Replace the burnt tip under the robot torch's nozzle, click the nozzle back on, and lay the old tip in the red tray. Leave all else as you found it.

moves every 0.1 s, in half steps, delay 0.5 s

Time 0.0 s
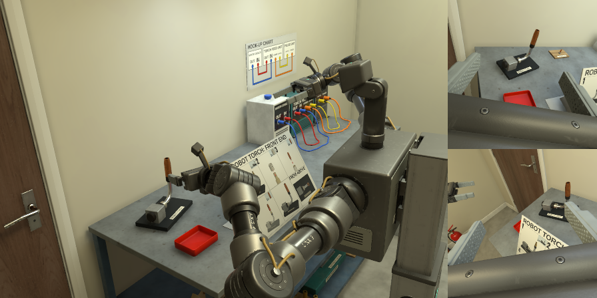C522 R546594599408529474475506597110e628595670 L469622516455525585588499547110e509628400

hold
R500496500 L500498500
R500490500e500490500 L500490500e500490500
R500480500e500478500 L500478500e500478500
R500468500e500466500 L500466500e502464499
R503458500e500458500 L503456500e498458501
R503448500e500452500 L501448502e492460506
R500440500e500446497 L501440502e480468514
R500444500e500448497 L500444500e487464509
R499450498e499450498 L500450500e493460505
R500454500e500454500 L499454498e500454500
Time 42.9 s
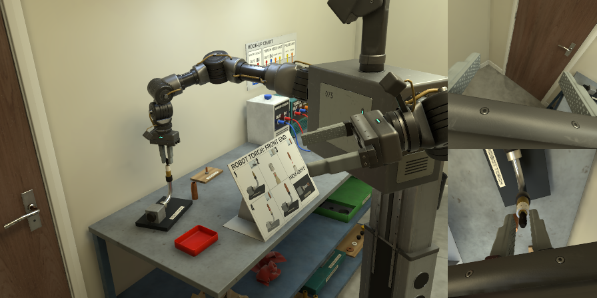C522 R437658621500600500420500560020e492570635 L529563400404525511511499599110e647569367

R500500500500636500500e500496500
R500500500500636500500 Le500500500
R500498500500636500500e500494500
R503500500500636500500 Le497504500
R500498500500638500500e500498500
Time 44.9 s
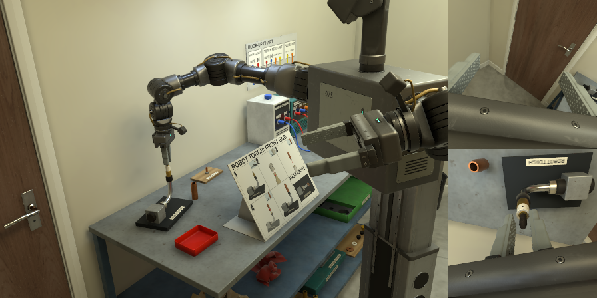C522 R437658621500600500463500407012e492572635 L529563400404525511511499599110e647569367

R501500502500400500500
R501498502500366500500e499480496
R500498500500366500500
R500498500500364500500
R500498500500364500500
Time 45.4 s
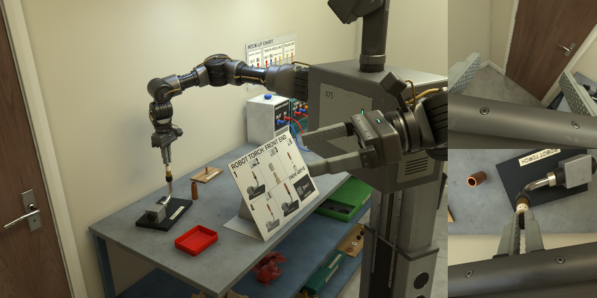C522 R437658620500600500462500408008e492572635 L529563400404525511511499599110e647569367

R500498500500362500500
R500498500500364500500
R502498499500364500500
R502496499500364500500e500496500
R502496499500364500500
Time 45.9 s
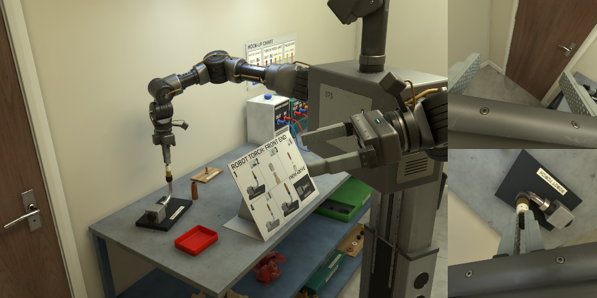C522 R437658621500600500565500424008e492568635 L529563400404525511511499599110e647570367

R502496499500364500500e501500502
R503496500500362500500
R504496499500362500500e502502503
R504496499500362500500
R504494499500364500500e501500502
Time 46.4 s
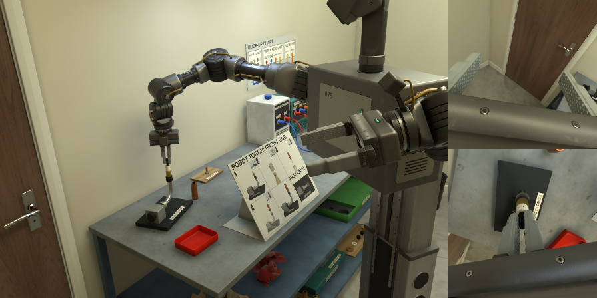C522 R436658621500600500597500524008e492567634 L528563400404525511511499599110e647569367

R504494499500362500500
R504494499500362500500e501500502
R503494500500364500500
R504494502500372500500
R504494502500412500500
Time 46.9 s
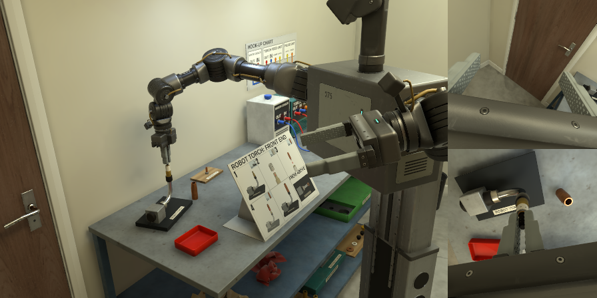C522 R436658621500600500520500598008e492566634 L528563400404525511511499599110e647569367

hold
hold
hold
R504494502500454500500e501510504
R501494502500406500500
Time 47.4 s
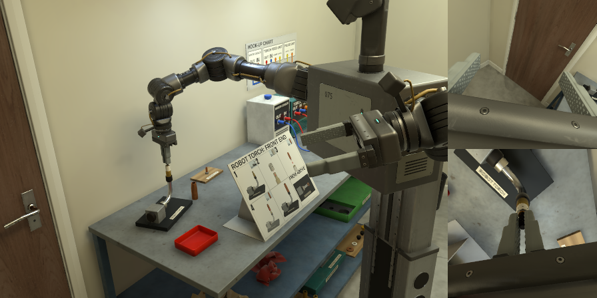C522 R436658620500600500427500568008e492566634 L528564400404525511511499599110e647569367

R501494502500374500500e501504502
R501496502500380500500 Le499504498
R499498498500418500500
R498498497500462500500
hold
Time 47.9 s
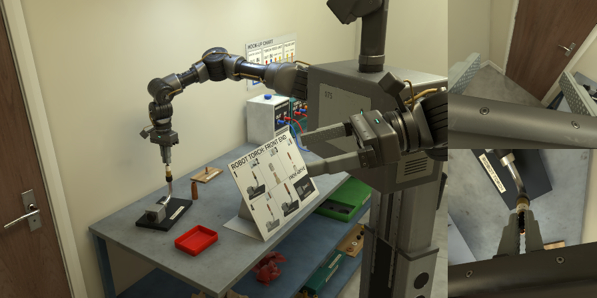C522 R436658620500600500409500542008e492566634 L528563400404525511511499599110e647568367

hold
hold
R501490502
R500478500
R500464497500502500500
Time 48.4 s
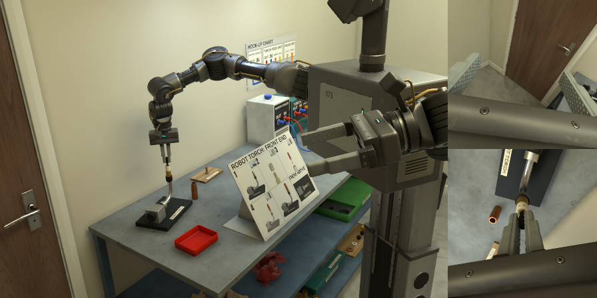C522 R436657620500600500401500486008e492565633 L529564400404525511511499599110e647569367

R501454492501506502500
R499450473503522508500
R498456448504538515500
R492478419504552528500
R488500397501560537500
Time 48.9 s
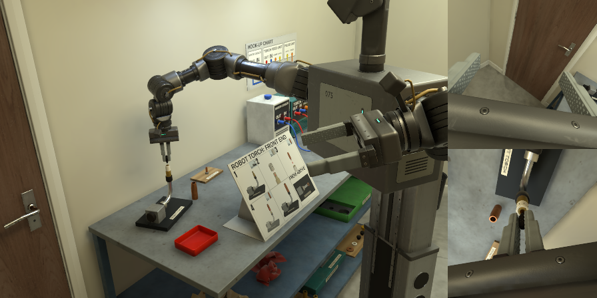C522 R436654620500600500401500487008e493564634 L529563400404525511511499599110e647569367

R489522386498562542500
R492536384493562546500
R506550385486562547500
R519558388482562548500
R538566393473562547500
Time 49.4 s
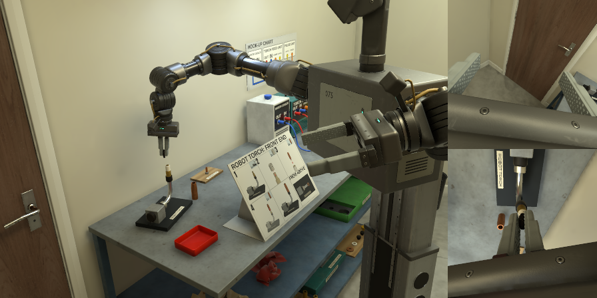C522 R435647607485599505403484518008e494561635 L529563400404525511511499599110e647569367

R553572399468560543500
R569576410464558536500e448560401
R580578421461554528500e450562384 Le500500500
R595580430459552519500
R603580440456552512500
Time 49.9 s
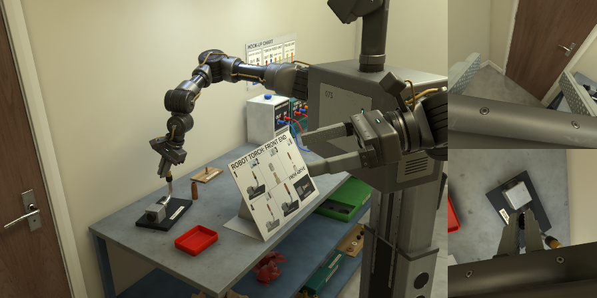C522 R437658580453588511436458564008e485569624 L529563400404525511511499599110e647569367

R597570446458550508500e475564352
R592566455459546507500e484548332
R572554466467540506500e494534341
R549540474474532503500e505526384 Le499502498
R526526485483520501500e506516437
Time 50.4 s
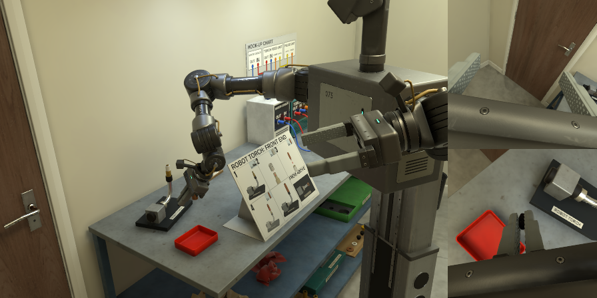C522 R457677562440579509479474594008e475585598 L529563400404525511511499599110e647569367

Re504508476
R501502502497504500500
hold
hold
hold
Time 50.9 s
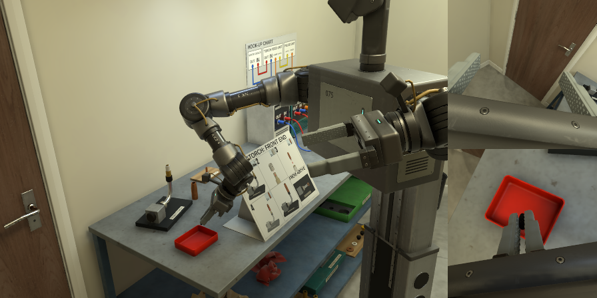C522 R473689553439579506508499600008e474593568 L529564400404525511511498599110e647569367

R491514502e499500511
R481530505e500504526
R472542507e499510544
R471544505e501522563
R474546505e505532575
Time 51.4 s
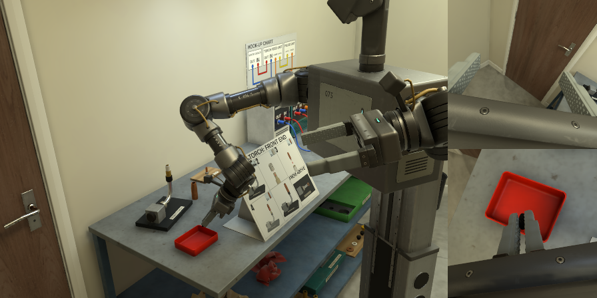C522 R473689554439579506510500599008e474594567 L529563400404525511511499599110e647569367

R475546504e508536575
R482544504e511538563
R490538503500498500522e512534547
R496522501e508522529
R497508500
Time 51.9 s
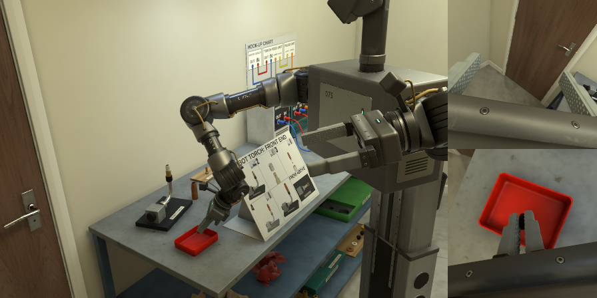C522 R467698554439579507510500599008e474597577 L529563400404525511511499599110e647569367

hold
hold
hold
hold
hold
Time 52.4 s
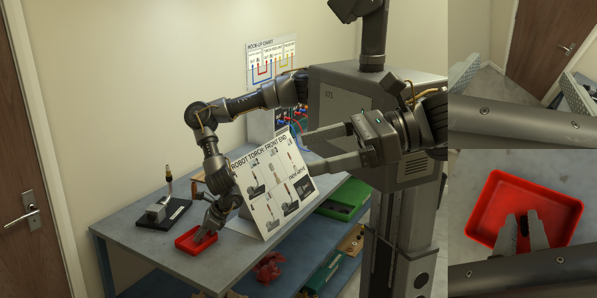C522 R464705555439579506510499600030e476604587 L529563400404525511511499599110e647569367

hold
hold
R501502502
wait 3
R502474499e503500520
R501450502e501492527
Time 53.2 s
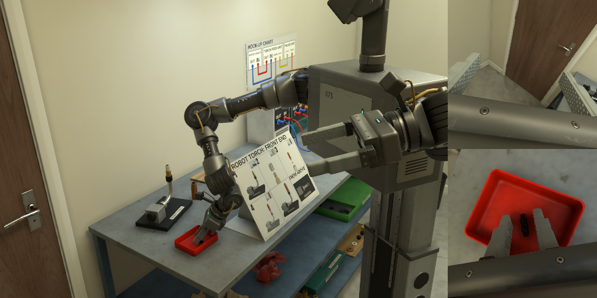C522 R465705555439579506510500600030e476604587 L529563400404525511511499599110e647569367

R501426504e493468513
R497418512503500500500e485448494
R491402527507496499500e483414491
R484396548514494499500e483388501 Le501502502
R473394575519492498500e493380546
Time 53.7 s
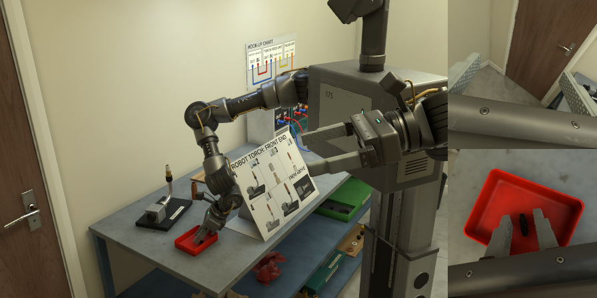C522 R465703555439579506510500600030e477604590 L529563400404525511511499599110e647569367

R463406595523490497500e514400596
R456428616522490495500e541436649 Le499498498
R454448626523488494500
R454464633522488493500
R459476632524488491500e592508659
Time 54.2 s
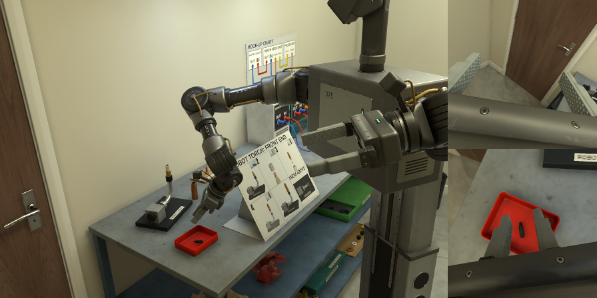C522 R463681561440579508506494600030e474583592 L529564400404525511511498599110e647569367

R464488635521488488500e605522649 Le499502498
R471498638520486484500
R481508640517484479500
R487514638514484476500
R498522639510484474500
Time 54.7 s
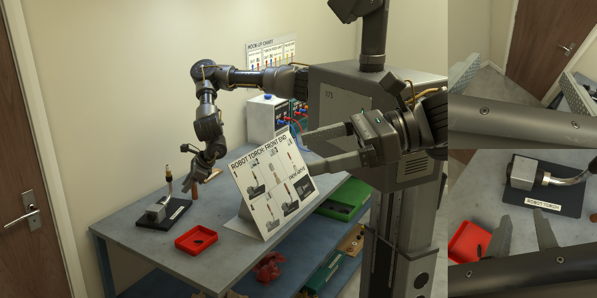C522 R453667589442580518497476597030e488574629 L529563400404525511511499599110e648568367

R508526636508484471500
R520528635505482471500
R527532631502482470500
R534536631498482468500
R541538626495482468500
